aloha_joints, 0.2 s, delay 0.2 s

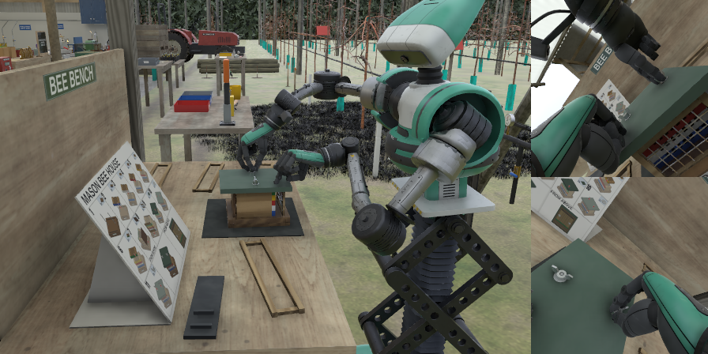R joints 101 54 -96 120 58 -71 69, 498 -131 136, 0 1 -100, 100 6 0, 0, tips 13 40 123, 22 47 123, 7 62 126, -10 43 56, -22 42 51. L joints 43 15 -77 124 -39 -105 59, 428 -21 126, 63 22 -74, -77 5 -64, 0, tips 21 -44 80, 17 -51 125, 6 -44 75, -10 -40 66, -23 -38 60. Torso joints 272. Base. Camera 524 1255 547, -4 -95 -30, -100 4 0
[0.757, 0.261, -1.340, 2.158, -0.675, -1.836, 1.022, 0.00, 0.021, -0.044, 0.080, 0.017, -0.051, 0.125, 0.006, -0.044, 0.075, -0.010, -0.040, 0.066, -0.023, -0.038, 0.060, 1.763, 0.944, -1.673, 2.092, 1.012, -1.238, 1.201, 0.00, 0.013, 0.040, 0.123, 0.022, 0.047, 0.123, 0.007, 0.062, 0.126, -0.010, 0.043, 0.056, -0.022, 0.042, 0.051, 0.272, 0.000, 0.000, 0.000]

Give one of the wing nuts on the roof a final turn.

[0.752, 0.263, -1.344, 2.147, -0.668, -1.832, 1.026, 0.00, 0.022, -0.044, 0.080, 0.018, -0.047, 0.123, 0.006, -0.044, 0.075, -0.010, -0.040, 0.066, -0.022, -0.038, 0.059, 1.783, 0.893, -1.692, 2.089, 0.984, -1.349, 1.390, 0.00, 0.027, 0.070, 0.107, 0.020, 0.037, 0.117, 0.005, 0.037, 0.111, -0.010, 0.043, 0.055, -0.022, 0.042, 0.051, 0.272, 0.000, 0.000, 0.000]
